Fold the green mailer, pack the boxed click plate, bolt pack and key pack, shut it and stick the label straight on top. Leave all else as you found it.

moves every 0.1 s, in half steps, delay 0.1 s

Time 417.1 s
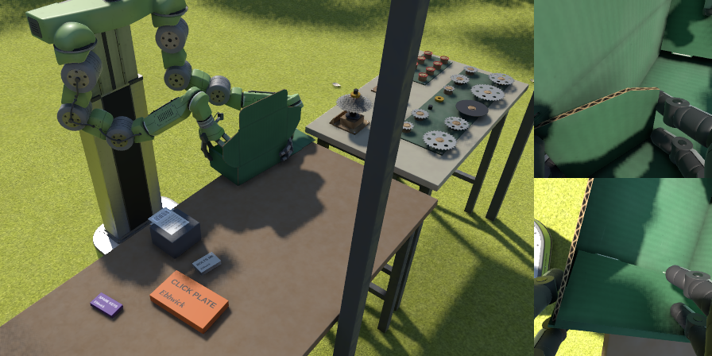C539 R464785640532595502584472454085t518444649i518544650m482548650r482453650e374759636 L514794655471539413406508535042t519529647i518472646m482471647r482534648e457756710

R499512496502504501500m500479499 Lr500492500
Lr500491500
Rm500484498r500512500 Lr500490500
Rm500486498r500512501 Li500516498r500489499
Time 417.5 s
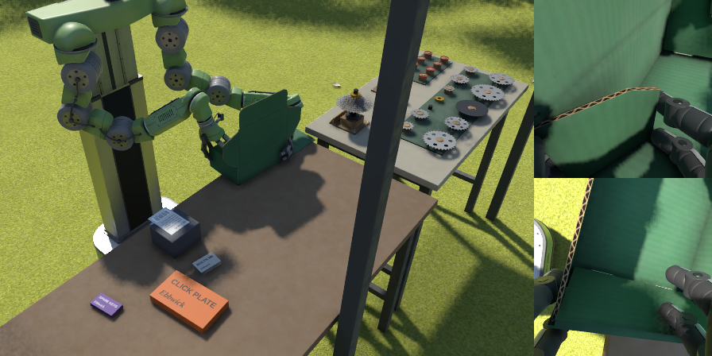C539 R464785640532595503585473454085t518444649i518544650m482540651r482454650e374758636 L514794655471539413406508535042t519529647i518471647m482471647r482534647e457756710

Rm500487498 Lt499496499r500488499
Rm500489499r500512501 Li500517498r500486499
Rm500491499r500512500 Lm500509498r500485499
Rt499506501m500492499r500512500 Lt500496499r500484498
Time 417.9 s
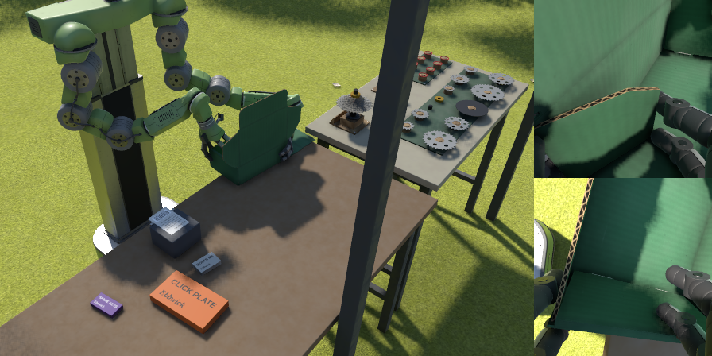C539 R464785640531595503585474454084t518444650i518544650m482539650r482455650e374758636 L514794655471539413406507535041t518529647i518472646m482471647r482534647e457756710

Rm500493499 Lr500483498
Rm500493499r500512500 Lr500482498
Rm500494499r500512500 Lt500495499r500481497
Rm500495499 Lr500480497
Rt499505501r500512500 Lt501495499m500510497r500479496
Rm500496500 Lr500478496
Rm500497500
Rt499504500 Li500517498r500477495
Rm500498500 Li500518499m500511498r500476495
Lr500476494
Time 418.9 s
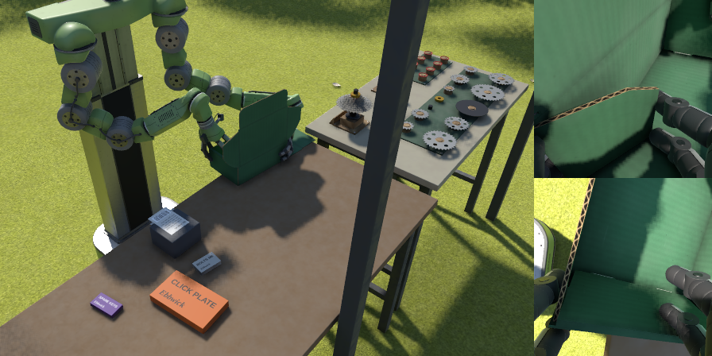C539 R463785640531595503585474454084t518445650i518544650m482541650r482456650e374758636 L514794655471539413407507535041t519528647i518472646m482471646r482530647e457756710

Rm500499500 Lr500479495
Rt499503501 Lt499495499
Rm500500501 Lm500511497r500481495
Rm500501500 Li500521497
hold
Rm500501500
Rm500502500 Li500521497
Lr500482495
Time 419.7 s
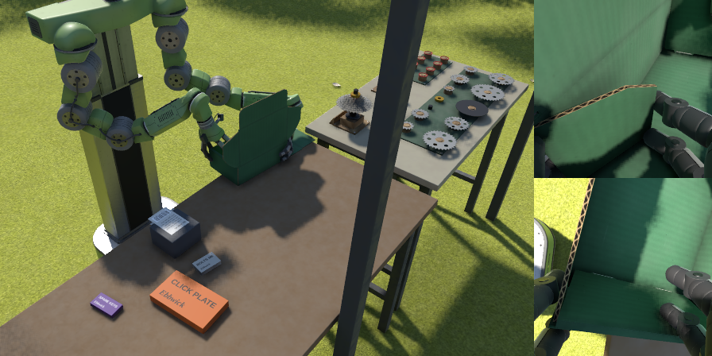C539 R463785640531595503585474454084t518444650i518544650m482543650r482456650e374758636 L514795655471539412406508534040t518528647i518472646m482472647r482527646e456756710

Rt500503500m500503500
Rt500502500
Rm500504500 Li500521497
Rr500510499
Rm500504500 Lr500483495
hold
Rm500503500r500510500
Lr500483496
hold
Rr500509500
Rr500509501
Li500521498r500484496
hold
Rt500502500
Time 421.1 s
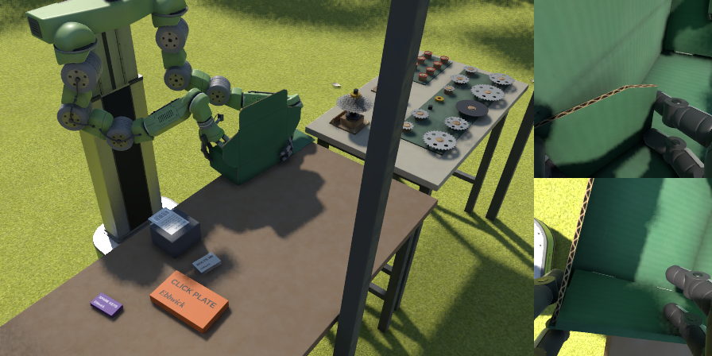C539 R463786640531595503585474454084t518444649i518544650m482545650r482456650e374759636 L514795655471539412406508534041t518528647i518472647m482472646r482527646e456756710

Rr500508500
Lm500511498
Rm500501500
Li500522497
hold
Rt500503501 Lt499495498
Li500522496
Rr500507500
Lr500484496
Rt499503500 Lt500494499
Li500520497
Lr500484497
Lm500510497
hold
Rm500501500r500506500 Lt500493498i500519498r500485497
R501506498500504500500t500508500i500496499m500495499r500511499 L480532495
R501508504495502509500t500503501i500502500m500501500r500506500 L486532497501504492500
R500508513488500517500t500507501i500497500m500495500r500511499 L494530500497508490500i500519498
R500510519484498522500t500501502i500503501m500499501r500504501 L501530503496510488500t500493498
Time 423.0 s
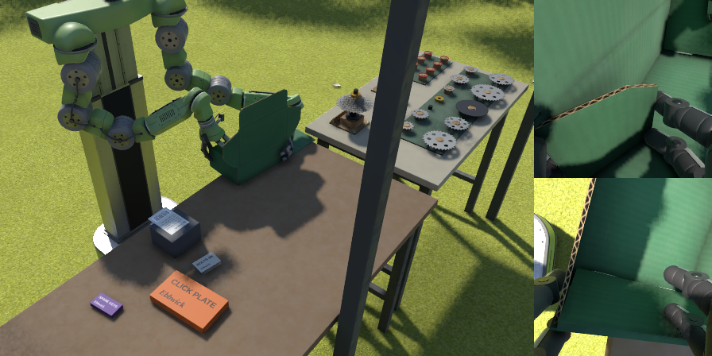C539 R463786641528596500586476455082t518446649i518544650m482546649r482458650e375758636 L514794655470538413407509536039t518529647i518474647m482473646r482528647e457756710

R499508521483498524500t500496501i500506501m500502501r500497502 L504530506496510486500t500492498r500484496
R499508515485488518500t500494500m500503501r500492502 L504530506498510487500t500490498i500513498m500506499
R497510503488478511500t500504499i500492499m500487500r500504499 Li500511498r500481496
R497512490490470505500t500508498i500495499m500489500r500502499 Lt500488497i500509498m500503499r500480495
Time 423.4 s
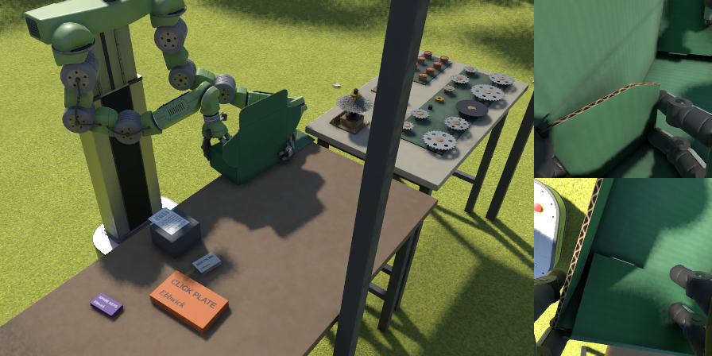C539 R461787643515598490592482466086t518445650i518547651m482550650r482458651e382753639 L515794654465535413409512541037t519532647i518479647m482477646r482531647e463754710

R499512485489468502500t500505499i500499500m500491500r500498499 Lt499487497i500507498
R502510482489468502500t500501499i500504500r500493500 L502532507t499486496i500506498m500501499r500479494
R505510479486468504500t500510499i500492499m500484498r500505499 Lt499486496i500505498m500501500
R510510478486468504500t500509498i500496499m500489498r500503499e501522498 Lt500486496i500504498m500501500r500478494e493508502
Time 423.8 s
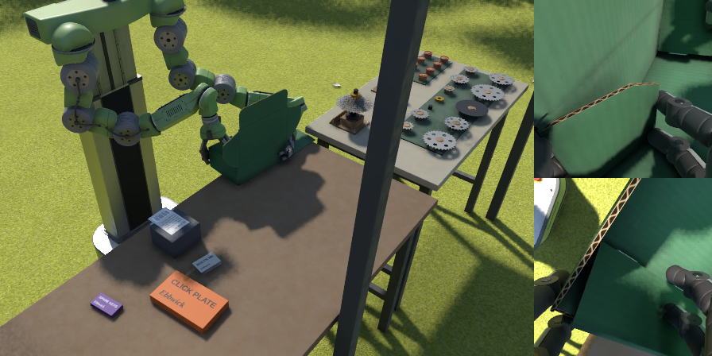C539 R461788640517598487597481487080t518449649i518545650m482543650r482457650e380756639 L515794655466535413409512540037t519531647i518478647m482476646r482530647e463754710

R512510477487470502500t500510498i500496499m500490498r500504499 Lt500486496i500504499m500500501
R511510479487470502500t500505499i500501500m500494500r500499500 Lt500485496i500503499r500478494
R513510479484472503500t500512498i500486498m500481497r500513498 Lt499485496i500503500m500499500
R513512481484472503500t500506500i500492499m500485498r500508499 Li500502500
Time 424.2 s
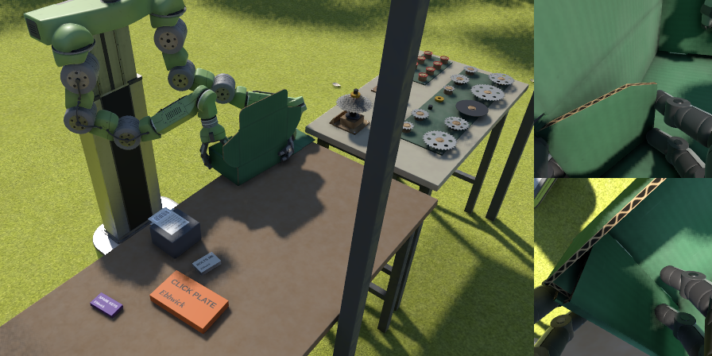C539 R462789636521596481597482514060t518461647i518537649m482534648r482463649e380760639 L514794655466535413409512540038t519529647i518475646m482474647r482529647e462754710

R515512482484474503500t500512499i500485498m500477496r500515498 Lr500478494
R513512479484474503500t500502500i500497499m500485497r500503499 Li500503500r500478493
R512514477484474503500t500513498i500486498m500474494r500514498 Lt499486496i500503500
R511514479487474502500t500504499i500495499m500479495r500505499 Lm500499500
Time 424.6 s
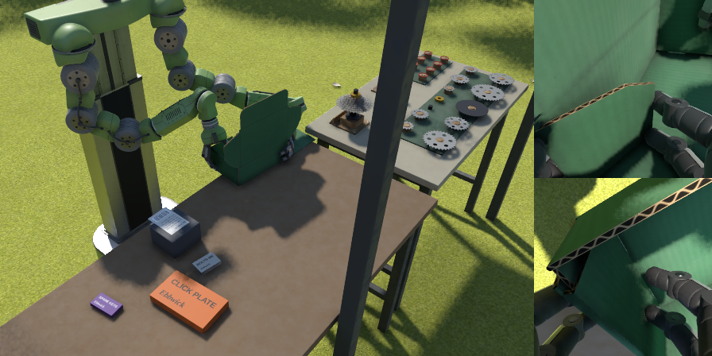C539 R464790634524594476593485533041t518470646i518526647m482526647r482474648e380762639 L515794655466535413409512540039t518528647i518473646m482473646r482528647e463754710

R512514483487478502500t500511498i500488498m500471493r500512498 Lt500486495i500504500
R512514483487480500500t500501500i500498500m500478495r500502500 L504530506504504489500
R515514482489480501500t500510499i500490499m500470492r500510499
R513516481489478501500t500502500i500498500m500476493r500502500
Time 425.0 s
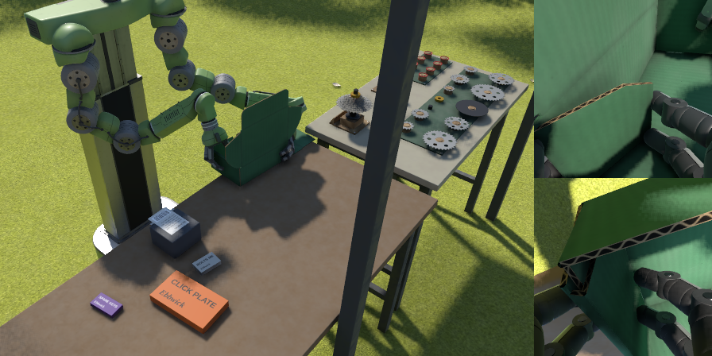C539 R466791633530591473585487551023t518478645i518517646m482517647r482483646e379765639 L515794655466534412409513540040t519527646i518471646m482472646r482527647e463754710

R513516481489478501500t500511499i500490499m500469490r500510499 Lt499488496
R512518483489480501500t500506498i500499500m500476491r500502499 Li500507500
R512518483491482501500t500514497i500491499m500469488r500512498 Li500508500r500481493
R511518487491490501500t500509497i500498500m500474489r500508498 Lt500489496
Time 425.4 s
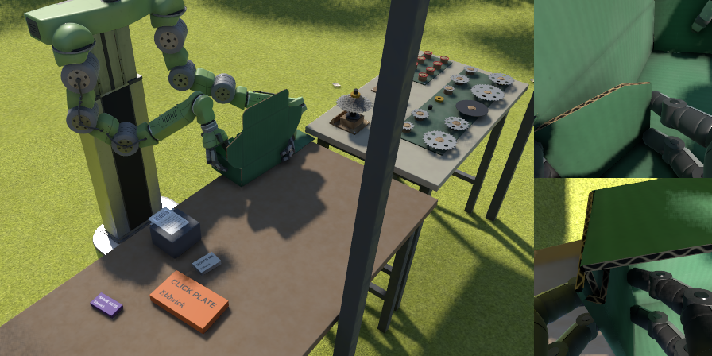C539 R468791631537589471574491567012t518482645i518511646m482510647r482485647e376767639 L515794655466534412409513540041t518526646i518469647m482472646r482526647e463754710

R510518489493498502500t500517495i500490498m500468485r500517495 Li500510499r500482493
R510518491493502502500t500512495i500495498m500472486r500513495 Lt500490496i500511499
R508518490493504502500t500520494i500487497m500465483r500523493 Lt500491497r500483493
R509518492494504500500t499516494i500492497m500470484r500519493 Li500511499m500501500
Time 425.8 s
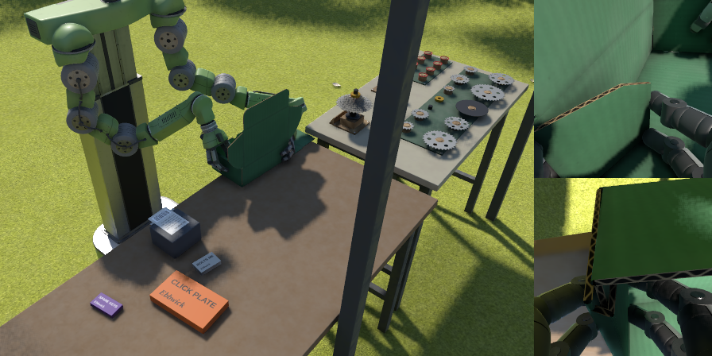C539 R468791631537587468572495569009t518484645i518509646m482509647r482486648e376768639 L515794655466533412409513540041t518526646i518469646m482472646r482526647e463754710

R509518492496504501500t499522492i500485496m500464481r500527491 Li500512500
R509520492496504501500t499518492i500490496m500468482r500523490 Lt499492498r500484494
R509518492496504501500t500526489i500482493m500460477r500532486 Li500513500
R511518493496502499500t500522489i500486493m500464478r500528486 Li500514499m500502501
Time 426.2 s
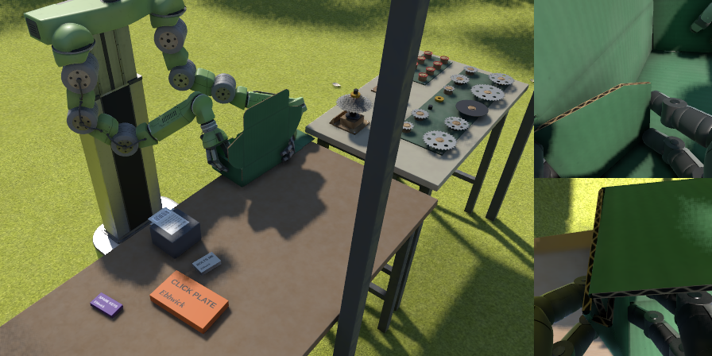C539 R468791631537585464573497569006t518486646i518508647m482509648r482488649e376768640 L515794655466533412409513540041t518526646i518469647m482472646r482526647e463754710

R509516492497502497500t500529487i500478492m500458475r500536483 Lt500492498i500514499r500485494
R509516492497502497500t500525487i500483492m500463476r500532482 Li500514499m500501500
R511516493497504497500t500531484i500475490m500457473r500539478 Lt500493498i500514499m500500499
R510516495497504497500t500527484i500479489m500461474r500535478 Li500514499r500485494
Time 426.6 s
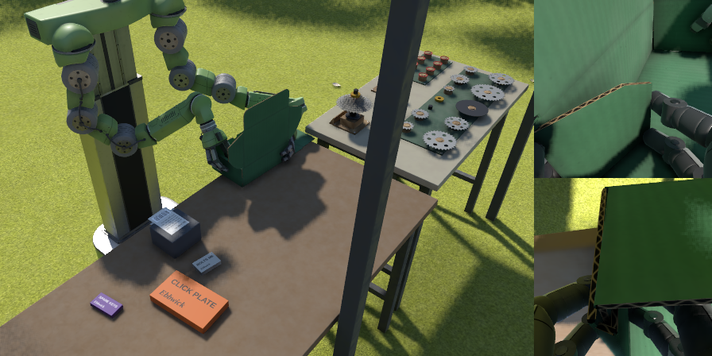C539 R467791631539584461572498569004t518488646i518508647m482509649r482489649e375769640 L515794655466533412409513540040t518527646i518471647m482473647r482527647e463754710

R510514495497504497500t499534482i500471487m500455471r500543474 Li500515498
R510514495497502497500t499530482i500475487m500460472r500539474 Lr500485494
R510512495495502496500t500534481i500468485m500454469r500545470 Lt500493498
R512512496496504494500t500530482i500471484m500458470r500542470 L498530506r500486494
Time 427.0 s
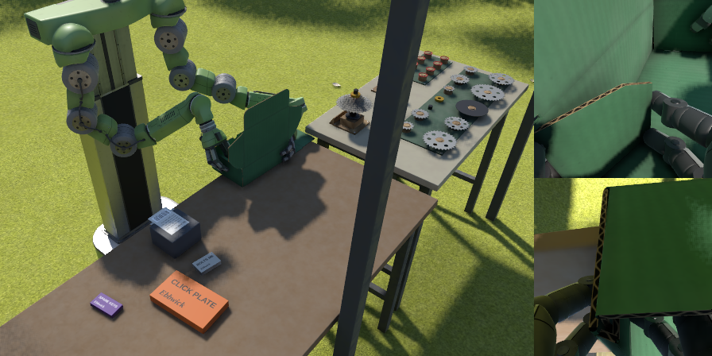C539 R467791631540582459572499569003t518489646i518508648m482509649r482490649e374769640 L515794655466533412409513540039t518527646i518472646m482472646r482527646e463754710

R510510495496504494500t500535480i500464481m500453467r500547467
R510510495496504494500t500532481i500465480m500455468r500544467 Lt500494498i500513499r500486495
R510510495493502496500t500535480i500460478m500453467r500547466
Rt500532480i500460476m500454467r500544466
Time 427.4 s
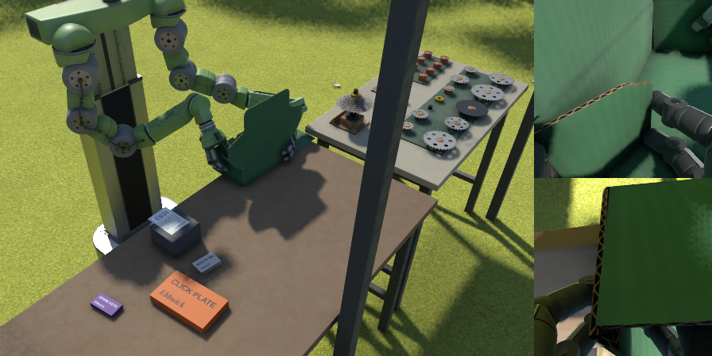C539 R467791630541580457572500569003t518490646i518508648m482510649r482491650e373770640 L516794655466533412409513540039t519527646i518473646m482472646r482527646e463754710

Ri500459475r500544467 Lr500486495
R510510495497504495500i500459474
Rt500533480 Lt499494498
Rt500533479i500459473 Li500512499
hold
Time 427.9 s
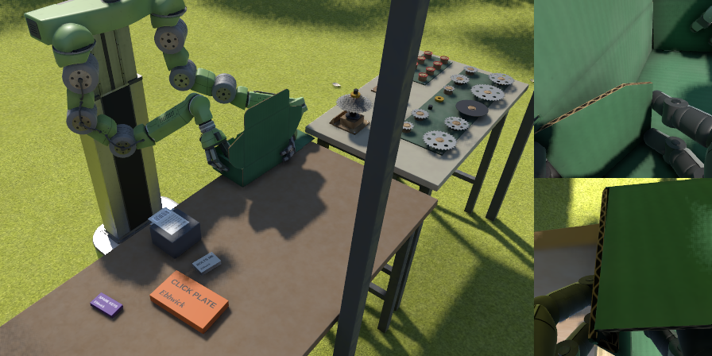C539 R468791630542580457573499569002t518489646i518508647m482510649r482491650e373770640 L516794655466533412409513540040t518528647i518472647m482472646r482527647e463754710

Ri500458472 Lr500487495
hold
Ri500458471
Rt500533478
Ri500458470 Lt500494499r500487496
Rt500534478
Ri500458469 Lt500495499
Li500511500
hold
hold
Li500512499r500488496
hold
hold
Rt500534477 Li500512498
hold
hold
hold
hold
Lt500495498
Li500510499
hold
hold
Lt500495499i500509499
Lr500489496
hold
hold
Li500509500
Li500508500
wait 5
Lt500496499
Li500509499
hold
Lr500490496
hold
hold
Rt499534478 Lt500496500r500490497
hold
hold
Rt500534478
hold
Lt499496499i500508499
hold
hold
Lt500496498i500508500
Lr500491497
Li500508500
hold
hold
hold
hold
Rt501534478
hold
hold
Lt500497499
Rt500534478
Lr500492497
hold
Li500510499r500492498
Lt500496500
hold
hold
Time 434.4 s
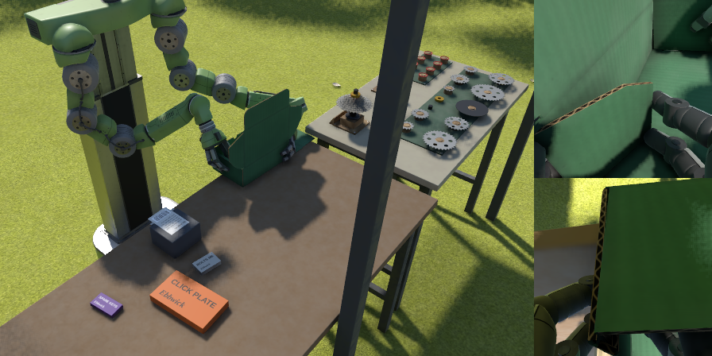C539 R468791630542580457573499569002t518489645i518508647m482510649r482491650e373770640 L516794655466533412409513540040t519528646i518472647m482472646r482527647e463754710

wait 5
Lt500497498
Lr500493497
hold
hold
Rt499534477 Lr500493498
R510508495497502497500
R513508492497500497500
R517508487497498497500t500534478 Lt500496500
R522508484497496497500
R523508482497494497500 L494530504
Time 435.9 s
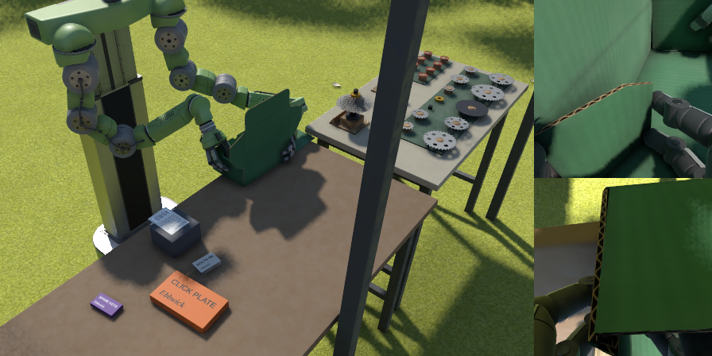C539 R469791630543580458571499570002t518489645i518508647m482510649r482491650e373770640 L516794655467533412409513539040t519528646i518472647m482472646r482527646e464753710

R521508482497494497500 Lr500494498
R515508486 Lr500495498
R512508489 Lt499498499
Lr500496498
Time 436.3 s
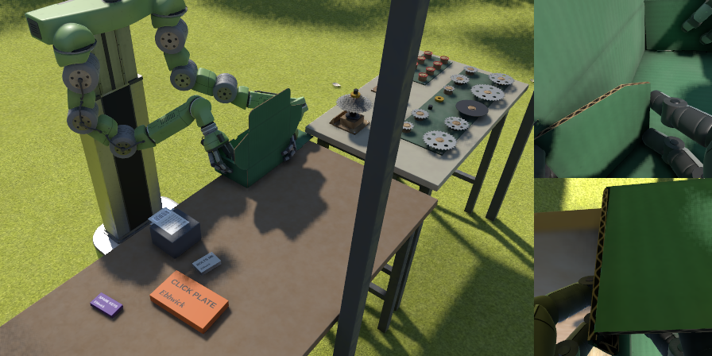C539 R471791628544580460568500574002t518490645i518508647m482509649r482491650e373770639 L517794655467533412409514539039t519527647i518472647m482472646r482526646e464753711

hold
Lr500497498
Lt500499500
Lr500498499
hold
hold
Lr500499499
Lt501499500
hold
Lr500500499
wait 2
Lt500500499r500501499
Rt500536477i500455468m500452466r500547465
R508506494t500532478i500459470m500456468r500543467
R504504499501502498500t500533478i500457469m500454467r500545466 Lr500502499
R502502501t500532478i500459470m500456468r500543467 Lt499499500
Rt500531479i500460471m500457469r500542468
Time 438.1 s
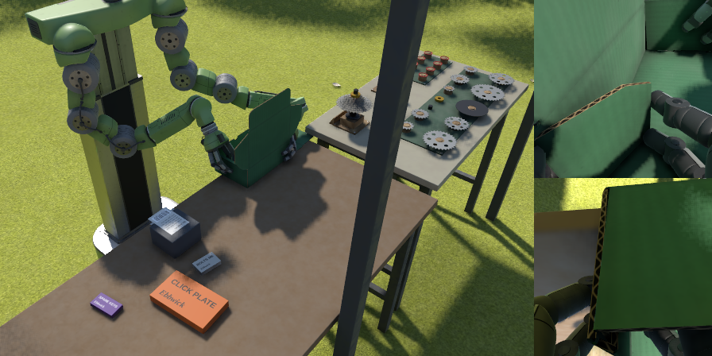C539 R471791628544581460568500574002t518489645i518508647m482509649r482491650e374770639 L517794655467533411409514539040t519528646i518473647m482472646r482527646e464753711

R502502501499502497500t500532478i500459470m500456468r500543467
Rt500528481i500464473m500461471r500538471 Lt500499500
Rt500523483i500469476m500466474r500533474 Lr500502500
Rt500517486i500475480m500472478r500527478 Li500508500
Rt501512488i500479483m500477481r500522481 Lt500498500
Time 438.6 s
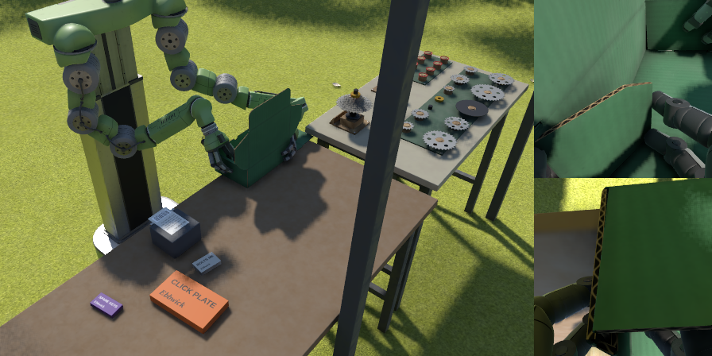C539 R471792628544581461568499573003t518489643i518508645m482510647r482490647e374770639 L517794655467533412409514539039t518529646i518474647m482472646r482528646e464753711

Rt501511491i500481486m500479484r500520484
R499496502t500509493i500483489m500480486r500519486 Li500507499
Rt500508496i500484491m500482488r500518488 Li500506499r500501501
Rt500506497i500486492m500483489r500518488
Rt500504499i500487494m500484491r500517490 Lt500497500i500505499
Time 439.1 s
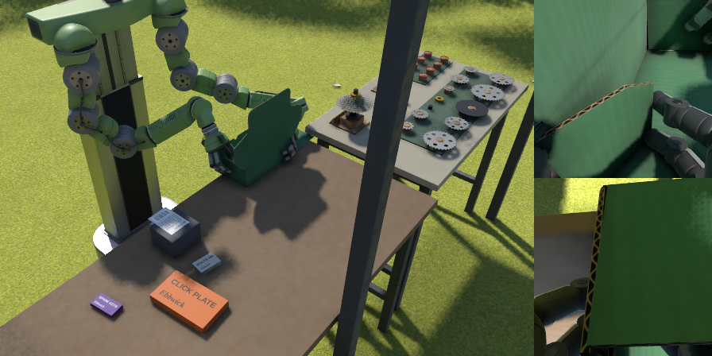C539 R471792628544581460568499573006t518487640i518508642m482510643r482489644e373770639 L517794655467533412409513540039t518528647i518474647m482472646r482528646e464753711

Rt500503500i500489495m500485491r500516490 Li500505500
Rt500501501i500490497m500486493r500515492 Li500504500
Rt500500501i500492497m500487493r500514492
Rt500498502i500493499m500488495r500514493
Rt500497502i500495499m500490495r500513493 Li500504499r500502501
Rt499496502i500496500m500491496r500512494 Lt500497499
Rt500495502i500498500m500492497r500511495
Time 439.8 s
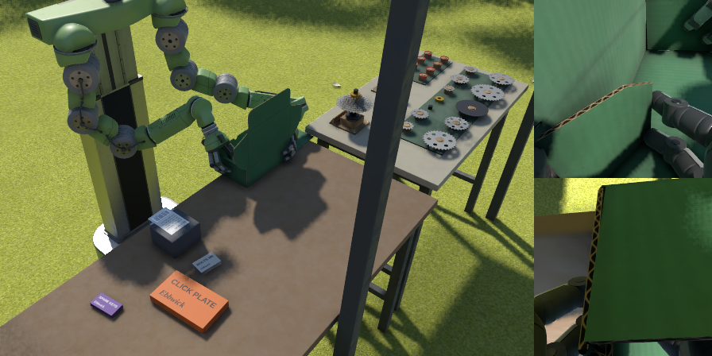C539 R471792628544581460568499573010t518483643i518509643m482510644r482488644e373770639 L517794655466533412409513540039t518528647i518473646m482472646r482527646e464753711

Ri500499500m500493497 Li500504500r500503501
Rt500497501i500500501m500494498r500510496
Ri500501501m500495498r500509497 Lt500498499
Rt500499500i500502502m500496499r500508498 Lr500504501
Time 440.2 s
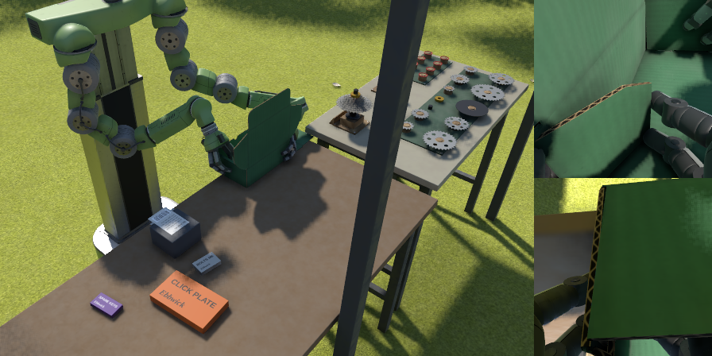C539 R471792628544580460568499573017t518479645i518511645m482511645r482488644e373770639 L517794655466533412409513540040t518527647i518472646m482472646r482527646e464753711

Ri500503501m500496499r500507498
Ri500503501m500497499r500506498 Lt500499499
Ri500503500m500497499r500504498 Lr500505501
Ri500503500m500498499r500503499
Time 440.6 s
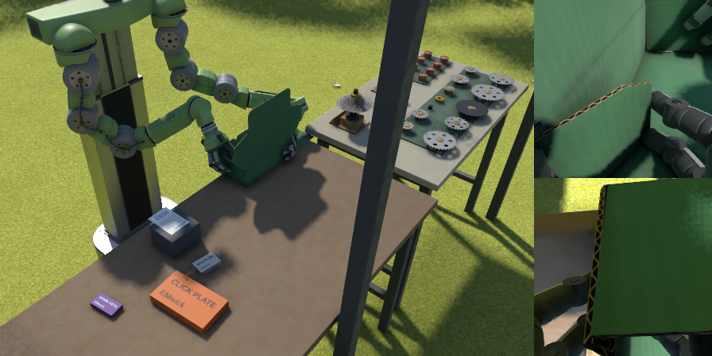C539 R471791628544580460568499573021t518478645i518515646m482513646r482488645e373770639 L517794655466534412409514540040t518528646i518472646m482472646r482527646e464753711

Rr500502499 Lt501498500
Rm500498499r500502499
Rr500501499 Lr500506501
Rm500498500r500500499 Lt500498500
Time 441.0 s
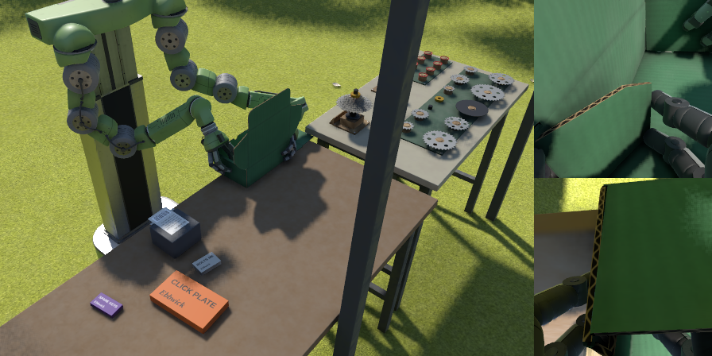C539 R471791628544580460568499573023t518478645i518517646m482515646r482487645e373770639 L517794655466534412409514540040t519528646i518472646m482472646r482527646e464753711

Rm500499500r500499500
hold
Rm500499500r500499501 Lt499499500
Rr500498501 Lr500507501
